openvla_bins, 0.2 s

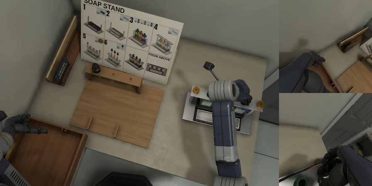R 342 8 974, 1 36 93, 90 -42 15, 38, tips 14 20 124, 24 73 125, 6 73 125, -10 41 57, -22 42 51. L -368 109 897, 60 -2 80, 75 36 -56, 96, tips 15 12 123, 21 -106 124, 4 -106 125, -13 -107 122, -28 -104 102. Base. Camera 1072, -1 -35 -94

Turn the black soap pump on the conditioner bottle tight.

129 129 127 127 99 50 123 128 128 128 128 128 128 129 128 128 128 128 131 128 128 132 128 128 128 128 128 128 255 128 128 128 128 128 128 128 128 128 128 128 128 128 128 128 128 128 128
